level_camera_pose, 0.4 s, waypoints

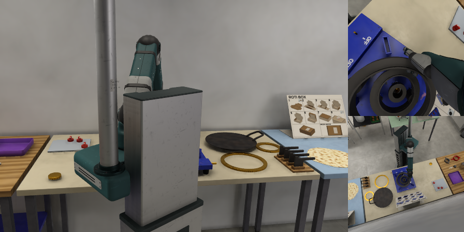R -45 529 1509, 60 80 0, -80 60 0, 0, tips 63 96 80, 22 57 94, 5 53 86. Base. Camera 1464, 1 26 97, 100 -3 0
R489632627560580500420560500000t500500500i500500500m500500500 B500500500

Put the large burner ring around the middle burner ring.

R487635628560580500420560499000i500500498m500499499
